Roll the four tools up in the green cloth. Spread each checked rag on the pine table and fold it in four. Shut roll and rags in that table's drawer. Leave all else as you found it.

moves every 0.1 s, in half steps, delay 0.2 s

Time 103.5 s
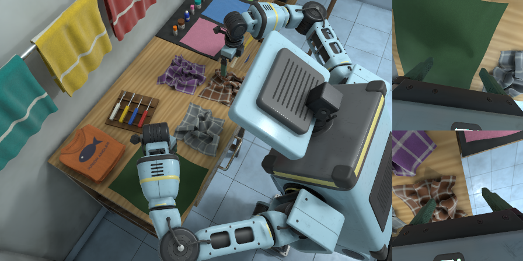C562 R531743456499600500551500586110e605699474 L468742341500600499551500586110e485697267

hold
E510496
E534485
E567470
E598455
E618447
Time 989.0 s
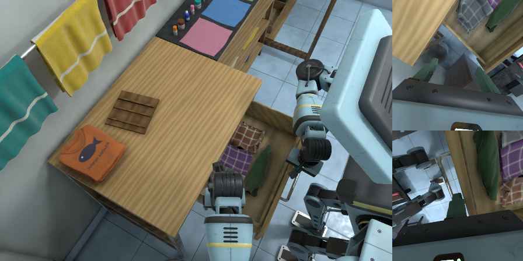C562 R587769345494600503416493554000e601716419 L516735301500600500600500499090e522691225

R463502520506500511500
R461502521506500511500
R461502521506498511500
R461504521506498511500
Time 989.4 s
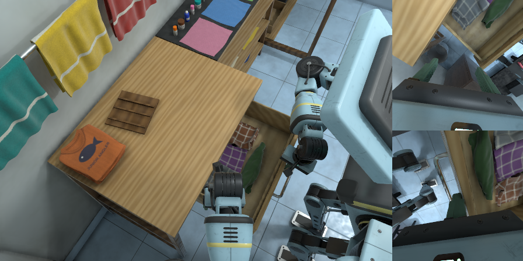C562 R579769349485599509417483552000e601714420 L516735301500600500600500499090e522691225

R460504522506500511500
R460504522508500510500
R460504522508500511500
R460504522508500514500
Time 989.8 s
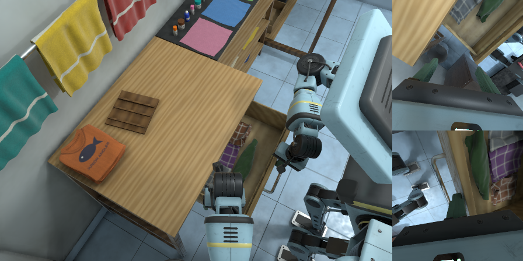C562 R571769353479597513418475551000e601712421 L516735301500600500600500499090e522691225

R458504523508500514500
R456504524508498511500
R456504524508498511500e495486503
R456504524508500514500e495486503
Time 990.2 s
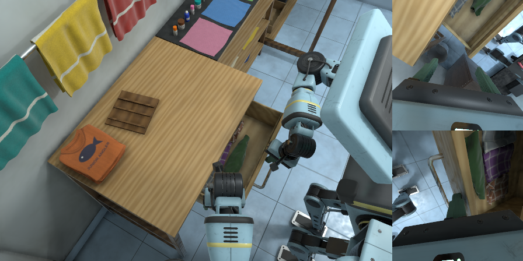C562 R561770359468593519420463548000e601710422 L516735301500600500600500499090e522691225

R456502524508500514500
R458502523509500513500
R460502522509500513500
R463504520508498514500
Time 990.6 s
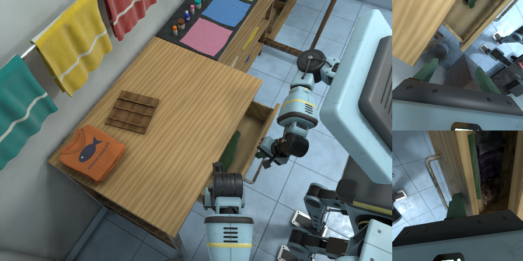C562 R552770364459588525425452545000e600708422 L516735301500600500600500499090e522691225

R465504519506498511500
R465504519507500508500
R463504520507500508500
R465504519505500509500
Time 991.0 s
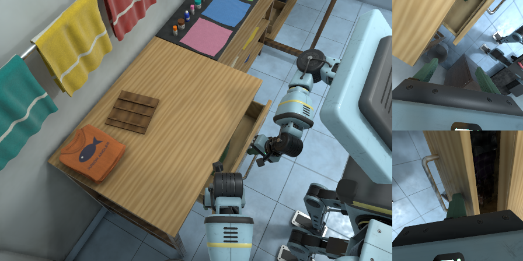C562 R544771368452583529429444542000e599708422 L516735301500600500600500499090e522691225

R466502521505500509500
R468504520507500508500e496494497
R468504520507500508500e496494497
R470504516505500509500e496498497
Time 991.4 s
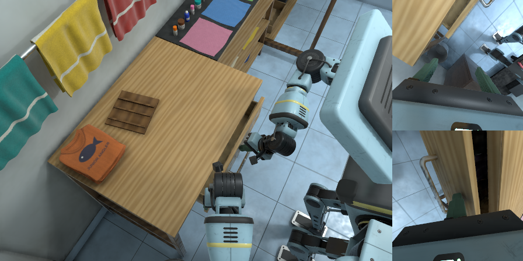C562 R538771372447579531432438539000e599707421 L516735301500600500600500499090e522691225

R475504513505500509500
R479502512507500508500
R484500509507500508500
R489500506504500507500
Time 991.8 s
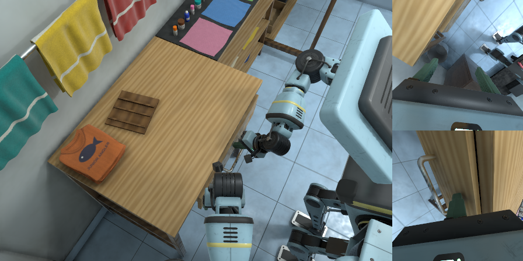C562 R532771375441573535436432536000e598707421 L516735301500600500600500499090e522691225

R493500504503500505500
R496500502501500502500
hold
hold
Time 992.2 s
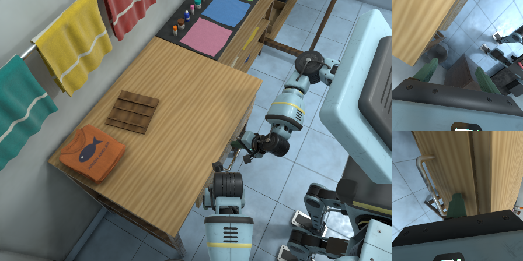C562 R531771376439571536438429535000e598708420 L516735301500600500600500499090e522691225

R498500501
R496500502
R493500504
R491500505
R489500506
R489500506
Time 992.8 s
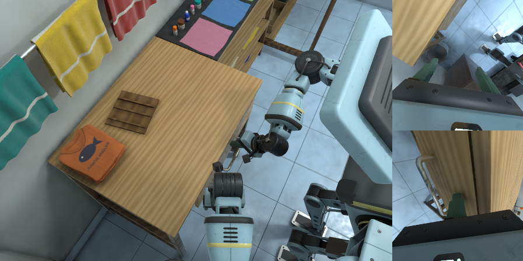C562 R530771377439571536438429535000e598707420 L516735301500600500600500499090e522691225

R489500506
R491500505
R491500505
R489500506
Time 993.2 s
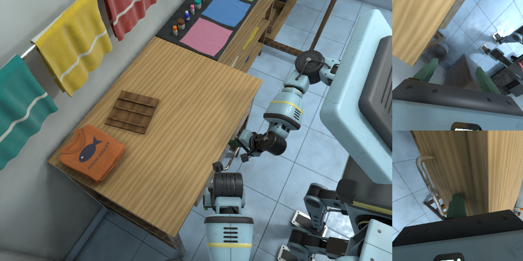C562 R529771377439571536438430535000e598707420 L516735301500600500600500499090e522691225

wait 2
R498500501
R507498496
R521498488
R535496481500500500510
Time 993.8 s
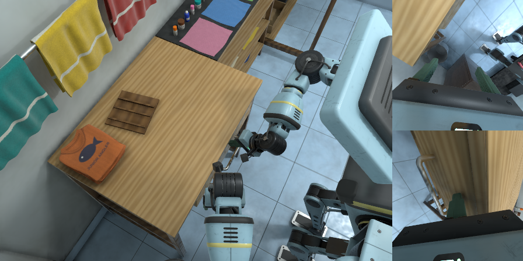C562 R530771377439571536438429535000e598707420 L516735301500600500600500499090e522691225

R548490483494500494500e507496508
R555484488491502487520e512486518
R565474498489504483500e520482528
R572466506487504484510e527476537
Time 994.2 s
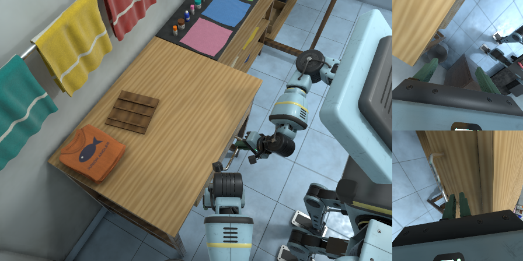C562 R541768373444576533434435539020e600707423 L516735301500600500600500499090e522691225

R568460515487504484500e535474543
R558460527489506483510e540472544
R549460539486510483500e548470546
R544460551484514484510e556468549
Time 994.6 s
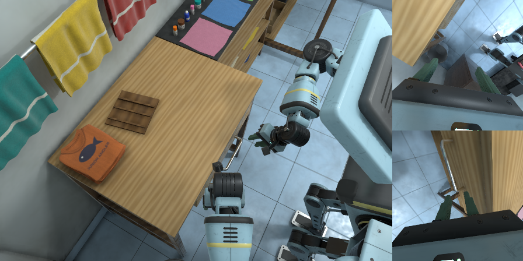C562 R555760378455585527429447547040e607701431 L516735301500600500600500499090e522691225

R548458563484516484500e570466553
R551454572484518484510e580462550
R553452576484518484500
R554452578484516484510
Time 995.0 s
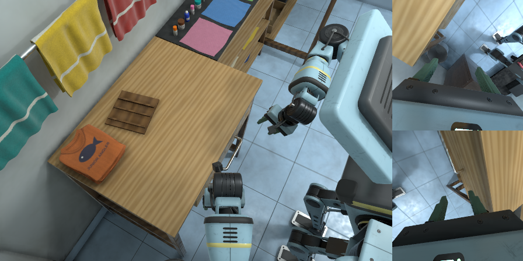C562 R565751390467592522430460560060e623694443 L516735301500600500600500499090e522691225

R554454578486516483500
R552458574486518483510
R545464565484518484500
R539470554484518484510
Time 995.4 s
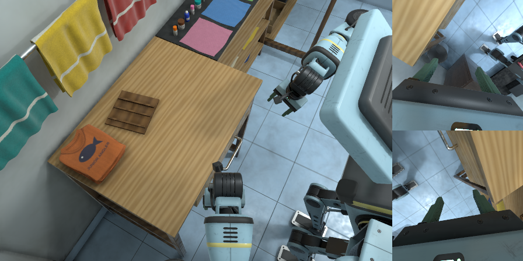C562 R578740408482598513436479574080e644687450 L516735301500600500600500499090e522691225

R528478539486516483500
R520486523486514483500e514486501
R509494509492510489500
R502498504
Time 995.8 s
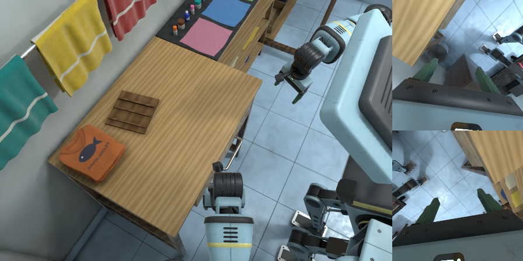C562 R583736415495600503443495582090e653684452 L516735301500600500600500499090e522691225

R500500500
hold
hold
hold
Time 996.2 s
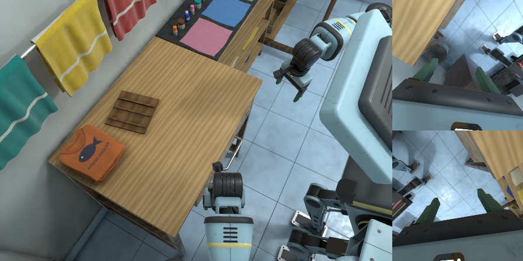C562 R583736415496600503444495582090e653684452 L516735301500600500600500499090e522691225

hold
hold
hold
hold
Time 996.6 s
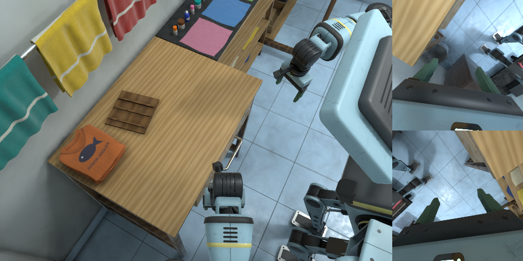C562 R583736415496600503444495582090e652684452 L516735301500600500600500499090e522691225

hold
hold
hold
hold
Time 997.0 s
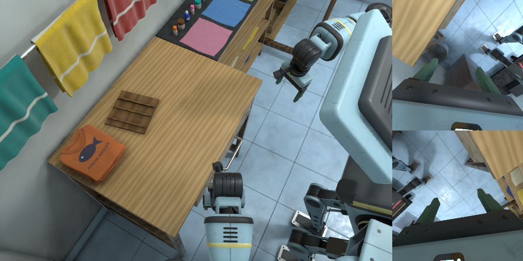C562 R583736415496600503444495582090e652684452 L516735301500600500600500499090e522691225

done
